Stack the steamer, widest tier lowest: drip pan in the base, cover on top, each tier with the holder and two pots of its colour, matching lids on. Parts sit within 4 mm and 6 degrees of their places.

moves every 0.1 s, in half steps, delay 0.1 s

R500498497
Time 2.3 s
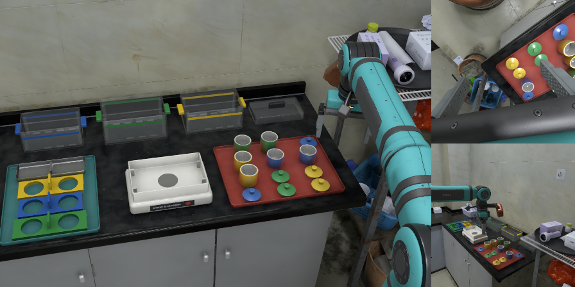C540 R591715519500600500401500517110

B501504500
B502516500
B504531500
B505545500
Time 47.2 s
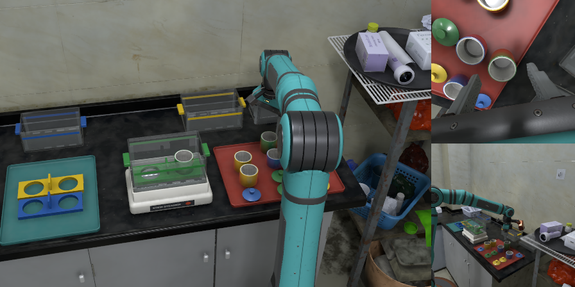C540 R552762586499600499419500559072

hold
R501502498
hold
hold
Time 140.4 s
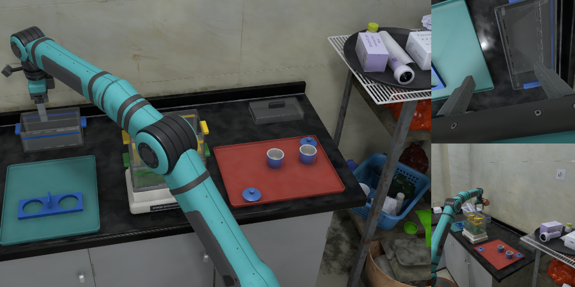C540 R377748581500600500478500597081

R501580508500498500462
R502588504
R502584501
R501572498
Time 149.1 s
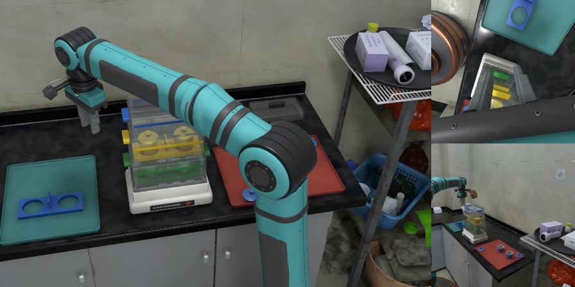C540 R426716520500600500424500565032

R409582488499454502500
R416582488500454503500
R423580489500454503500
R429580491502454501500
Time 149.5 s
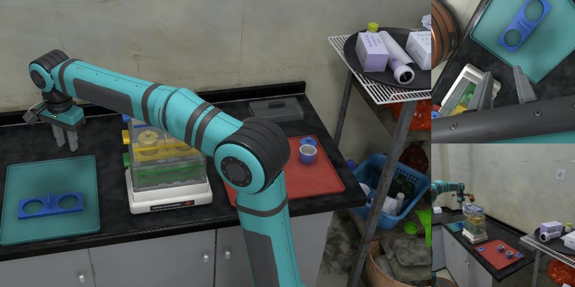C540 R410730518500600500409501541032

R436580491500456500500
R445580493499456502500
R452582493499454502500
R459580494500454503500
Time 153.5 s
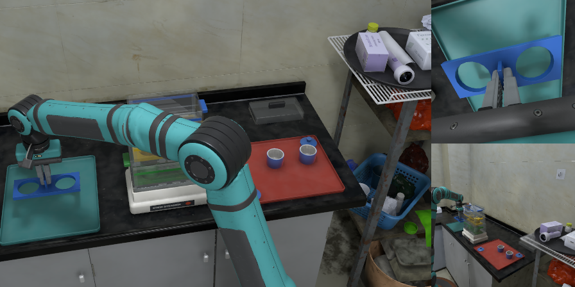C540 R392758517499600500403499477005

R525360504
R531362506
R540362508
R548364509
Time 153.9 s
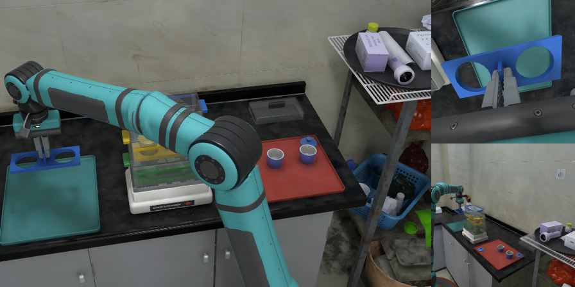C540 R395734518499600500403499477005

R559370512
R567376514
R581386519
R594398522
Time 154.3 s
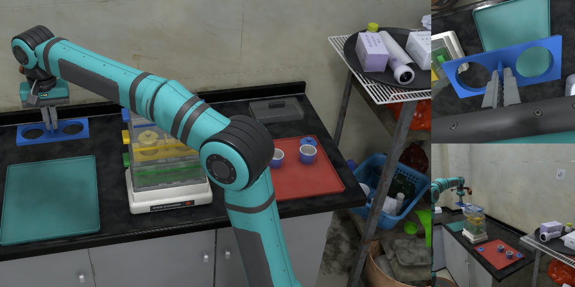C540 R405711521499600500403499477005

R607414524495500496500
R619430526490500497500
R628450528485500496500
R633466527484500495500
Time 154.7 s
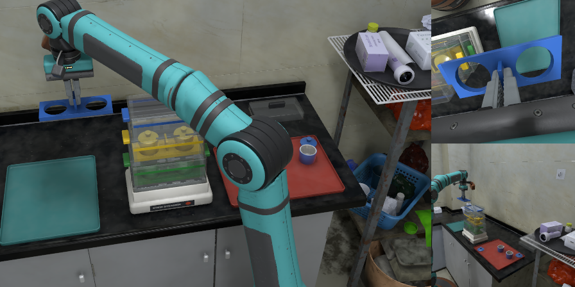C540 R422696525500600497403499477005

R636476526484500495500
R638480528484498495500
R638482530485498496500
R638484530488500496500
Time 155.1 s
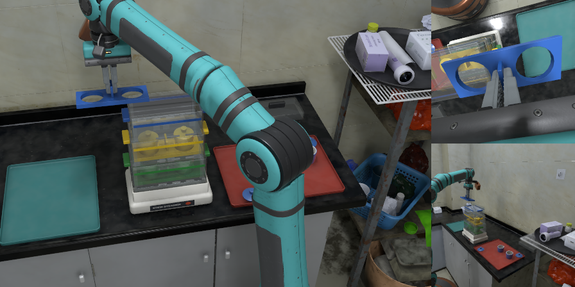C540 R445691531502599487403499477005

R631494530
R619506526497500498500
R587520519
R553530510
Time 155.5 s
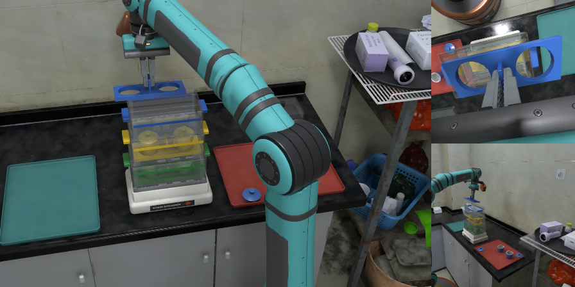C540 R468690536503598481403499477005

R524526505
hold
hold
hold
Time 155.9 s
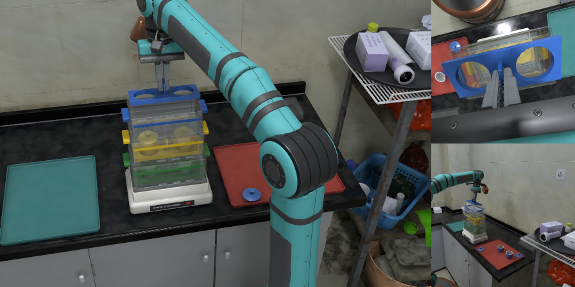C540 R474694538504598481403500477005

hold
R501506496
R501516496
R501526496
R501530498
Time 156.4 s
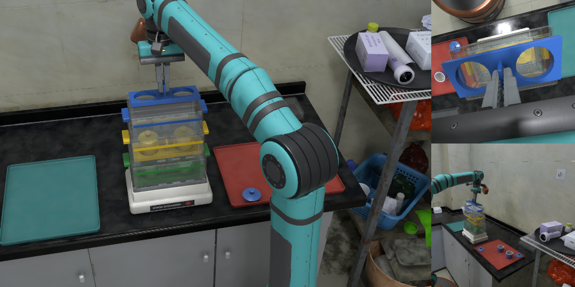C540 R474696538504598481403500477005

R501528498
R502522501502500501500
R502516501507500500500
R500512503515500504500
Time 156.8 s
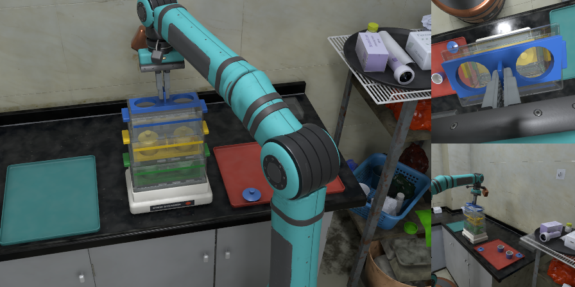C540 R474701538504598481403500477005

R501514498522500504500
R502518494527500508500
R503532492524500505500
R503548492518500503500
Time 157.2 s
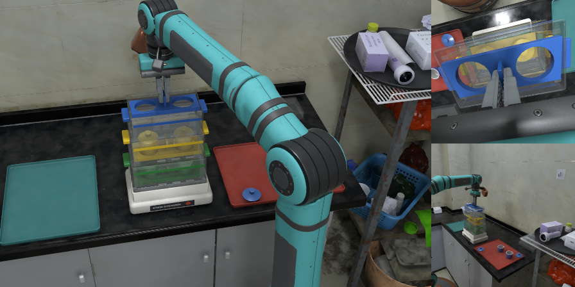C540 R474704539502600492403500477005

R502556494510500503500
R501558496
R501546496
R502536497
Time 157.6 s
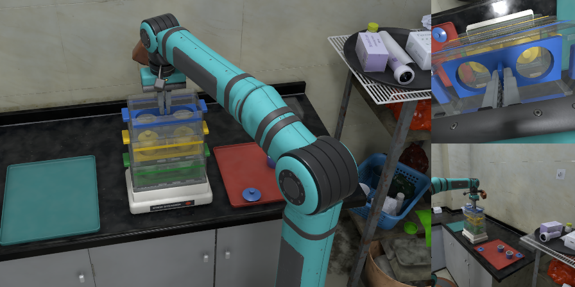C540 R474714538500600500403500477005

R502524497
R502518497
hold
R501502498
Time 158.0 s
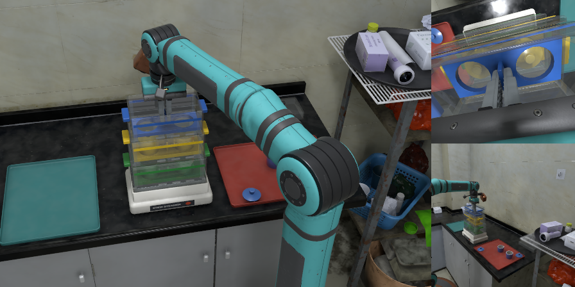C540 R474719538500600500403500477005

hold
hold
R501498498500500500513
hold
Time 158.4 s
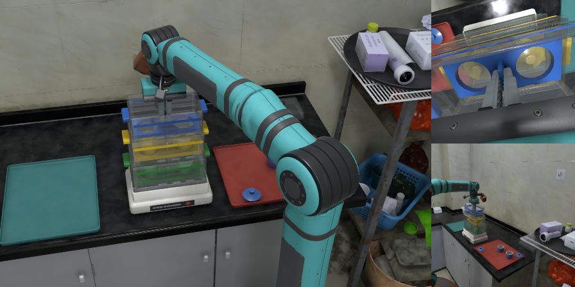C540 R474720538500600500403500477007

hold
hold
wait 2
R502480497
R502460497
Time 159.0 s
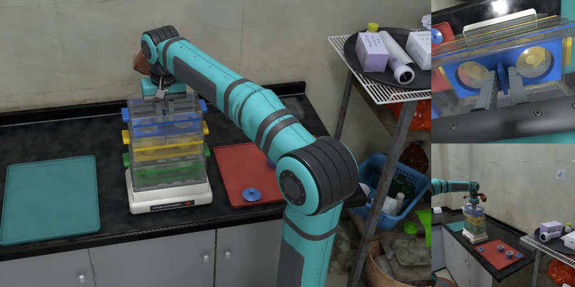C540 R474720538500600500403500477018

R507428500502502501500
R516404502500506500540
R537392511500514500540
R560398521500524500540
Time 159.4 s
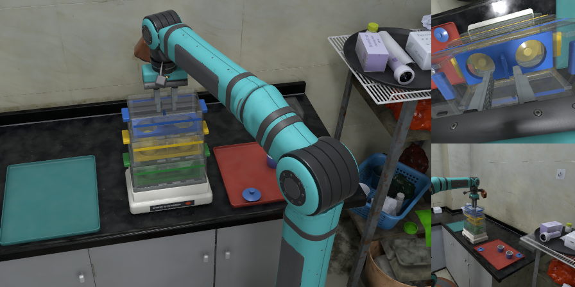C540 R476708538500600500402500479041

R585426530500534500520
R602460535500540500500
R609496539500544500500
R611520540501546498500
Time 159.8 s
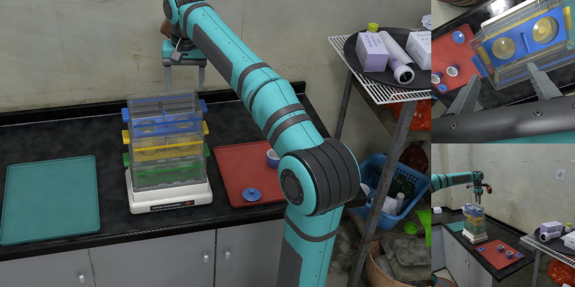C540 R490696544499600500400499499072

R612538541501546498500
R612550541501546498500
R611560540501544498500
R609566539500544497500
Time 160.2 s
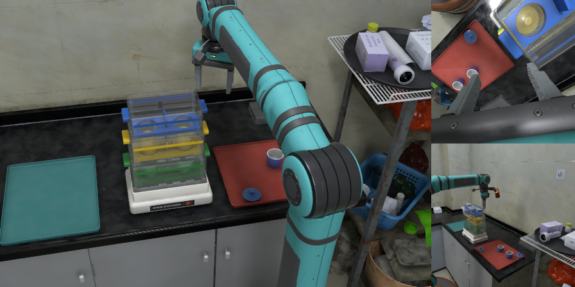C540 R509703551499600500404499527072

R608572537500544497500
R605578538501542498500
R602582535501540498500
R599586536501540498500
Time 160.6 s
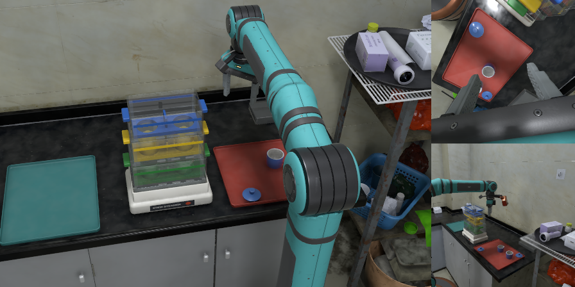C540 R527715558499600500414500550072

R593592534500538500500
R588598533500536500500
R582602528501532498500
R575608524501530498500
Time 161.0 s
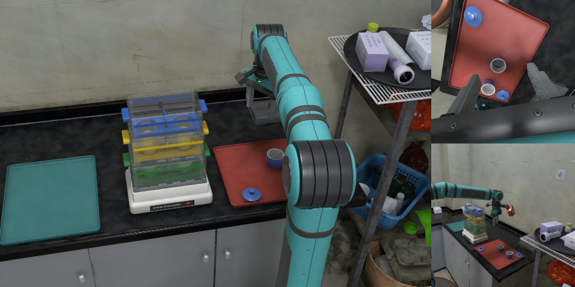C540 R543731565499600500427499569072

R564614522501526498500
R554618519501522498500
R542618515501516498500
R531614509501512498500
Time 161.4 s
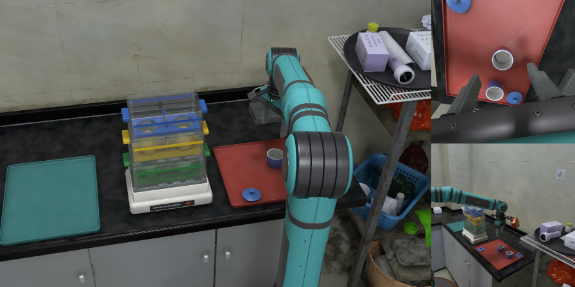C540 R554751569499600500439500579072

R519598505
R510574500500504500500
R503542500
R501518498
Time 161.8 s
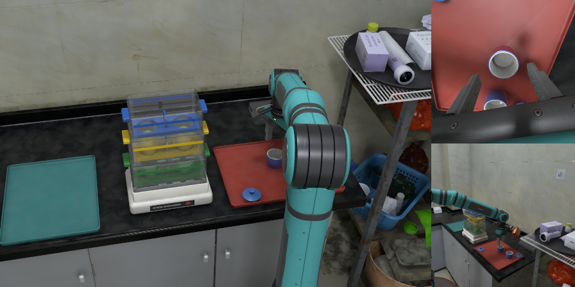C540 R557768570499600500442500582072

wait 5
R498498499
hold
hold
hold
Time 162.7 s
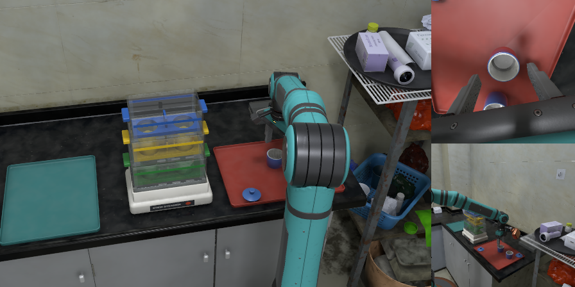C540 R557770570499600500442500582072

R500510500
R500524500
R501538498
R501542498
R501540498
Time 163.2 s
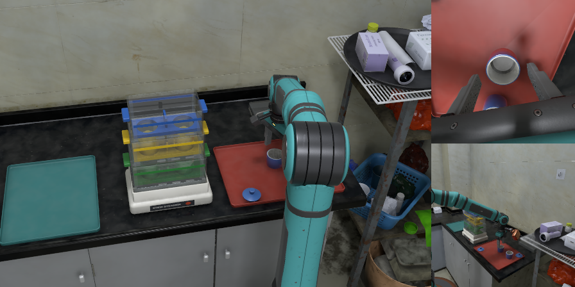C540 R557773570499600500442500582072

R500534497
R500524497
R500516497
hold
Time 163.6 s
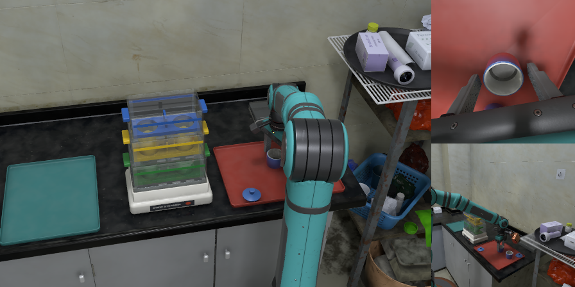C540 R557780570499600500442500582072

hold
hold
R500498500500500500460
R500498500500500500460
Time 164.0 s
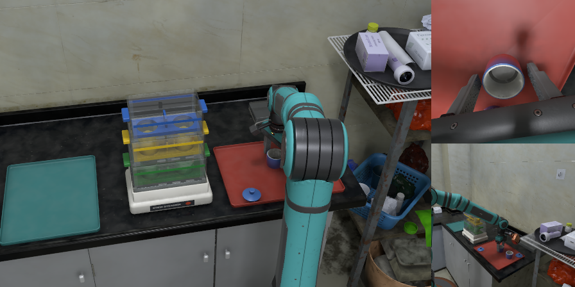C540 R557781570499600500442500582072

R500498500500500500460
R501498498501500498490
R501498498501500498490
R500498497500500500490
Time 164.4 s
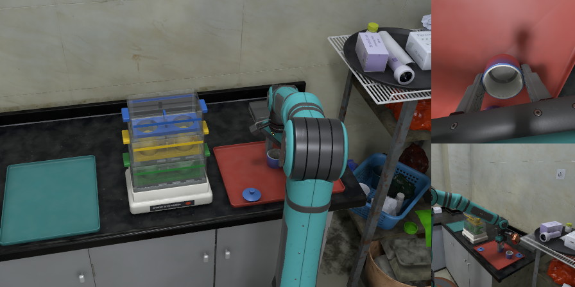C540 R557781570500600500442500582055

hold
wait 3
R501478498
R500456497
R498420499
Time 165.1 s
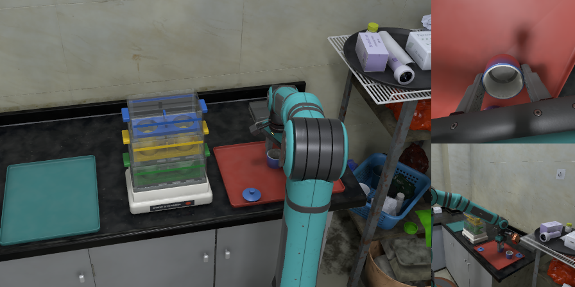C540 R557781570500600500442500582055

R495394496
R491376495
R486368492500502500500
R480364490
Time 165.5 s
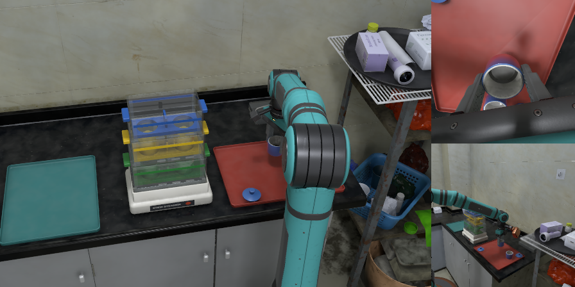C540 R556765570500600500442500582055

R474364488500504500500
R467366484
R459370481500504500500
R450374477500504500500
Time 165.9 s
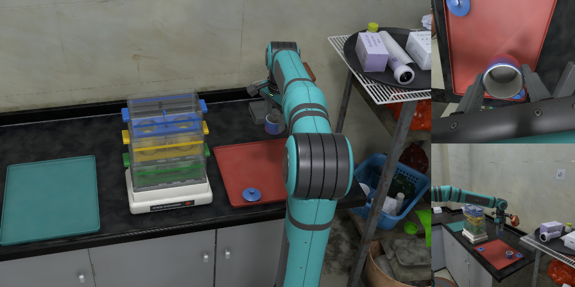C540 R552741568500600500444500583055

R442378473500506500500
R430386469499506502500
R423394466499508502500
R411404462499508502500
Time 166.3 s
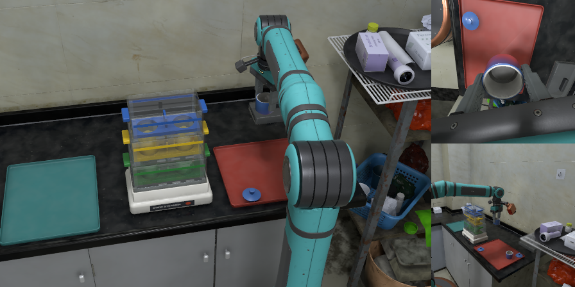C540 R542720564500600500447500585055

R403414458500510500500
R396424455500510500500
R391432451500510500500
R388440452499510502500
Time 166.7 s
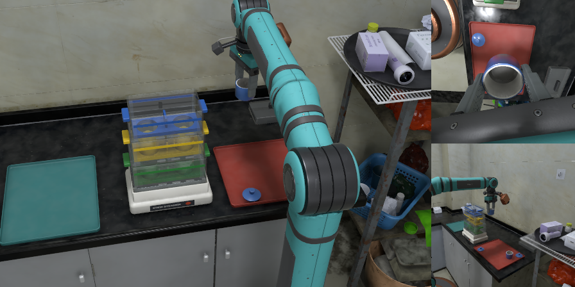C540 R526705557501600500451500587055

R387442451499510502500
R385446449499512502500
R385450449500512503500
R387468451500510503500
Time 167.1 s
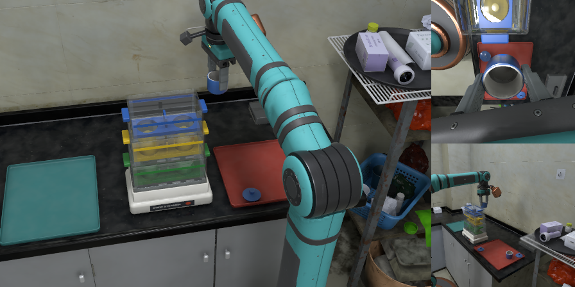C540 R507695549501600500457500590055

R396492455499510502500
R424516467
R456530481499504502500
R485526491
